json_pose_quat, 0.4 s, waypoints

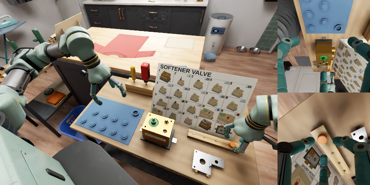R 600 -251 63, 0 0 -100, -73 68 0, 45, tips 0 -30 147, 26 15 147, -26 15 147. L 384 247 238, 8 -27 -96, 68 72 -14, 109, tips 0 63 147, 54 -31 147, -54 -31 147. Base. Camera 178 -125 651, 49 49 -72, 64 -76 -8
{"right": {"position": [0.600, -0.251, 0.063], "rotation": [0.000, -0.399, 0.917, 0.001], "gripper": 0.045, "thumb": [0.000, -0.030, 0.147], "index": [0.026, 0.015, 0.147], "middle": [-0.026, 0.015, 0.147]}, "left": {"position": [0.384, 0.247, 0.238], "rotation": [0.087, 0.360, 0.922, -0.111], "gripper": 0.109, "thumb": [0.000, 0.063, 0.147], "index": [0.054, -0.031, 0.147], "middle": [-0.054, -0.031, 0.147]}, "base": [0.000, 0.000, 0.000]}

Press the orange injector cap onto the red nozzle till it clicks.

{"right": {"position": [0.602, -0.254, 0.034], "rotation": [0.000, -0.399, 0.917, 0.002], "thumb": [0.000, -0.031, 0.147], "index": [0.027, 0.015, 0.147], "middle": [-0.027, 0.015, 0.147]}, "left": {"gripper": 0.110, "index": [0.055, -0.031, 0.147]}}
